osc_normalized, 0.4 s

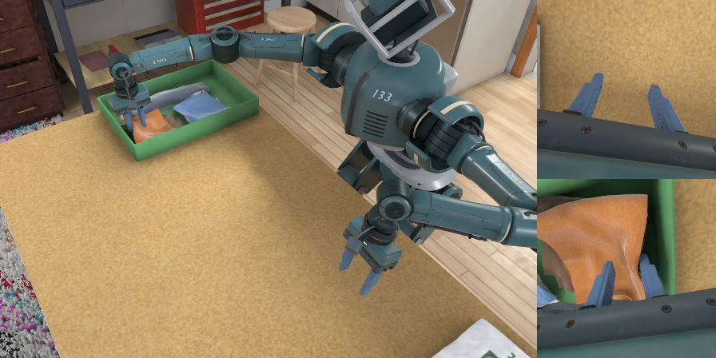R 585 -479 53, -5 0 -100, 100 7 -5, 32. L 400 352 140, 27 -1 -96, 0 -100 1, 60. Base. Camera 871 787 999, -37 -62 -69, -86 51 1

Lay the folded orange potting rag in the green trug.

[0.000, 0.000, 0.010, 0.000, 0.000, 0.000, 0.42, 0.000, 0.000, 0.000, 0.000, 0.000, 0.000, -0.08, 0.000, 0.000, 0.000]
